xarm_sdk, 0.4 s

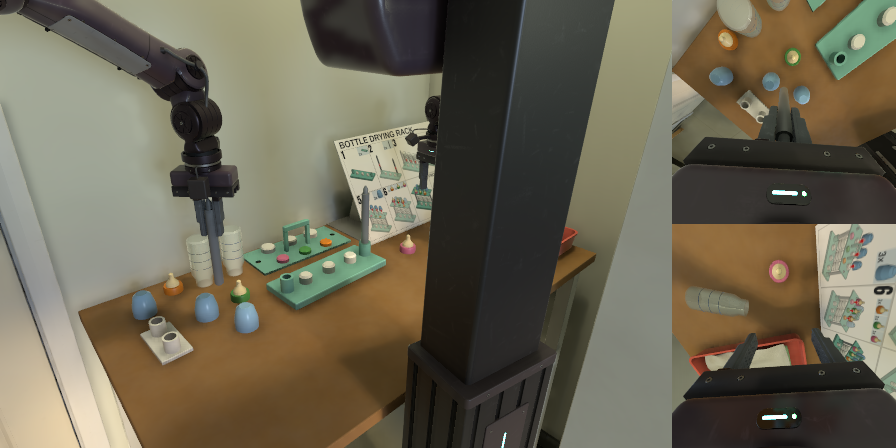R 402 -373 156, 0 0 -100, 100 6 0, 78. L 359 227 203, 0 0 -100, -55 -83 0, 18. Base. Camera -421 395 556, 79 -45 -41, -50 -87 -1
right.set_servo_cartesian([402.2, -373.2, 155.8, -180.0, -0.2, 93.2])
right.set_gripper_position(605)
left.set_servo_cartesian([358.7, 226.5, 203.4, -179.9, 0.0, -33.4])
left.set_gripper_position(140)
base.move(0.0, 0.0, 0.0)

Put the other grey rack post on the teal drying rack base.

right.set_servo_cartesian([402.0, -373.2, 155.7, -180.0, -0.2, 93.2])
left.set_servo_cartesian([356.0, 144.3, 203.8, -179.9, 0.1, -35.7])
left.set_gripper_position(9)
